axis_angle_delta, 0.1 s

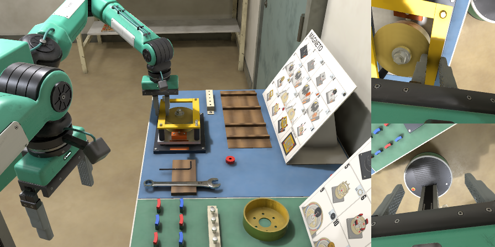R 404 -130 284, 0 0 -100, 0 -100 0, 110. L 321 472 78, 0 0 -100, -95 -31 0, 21. Base. Camera 730 -471 731, -27 78 -57, 95 31 -2

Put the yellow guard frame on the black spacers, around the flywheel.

right rotation: 1.00 0.07 -0.06 0.1
left position: 0.0 0.1 0.0; rotation: -0.69 0.72 0.04 0.1; gripper: 3.6
base: 0.0 0.0 0.0
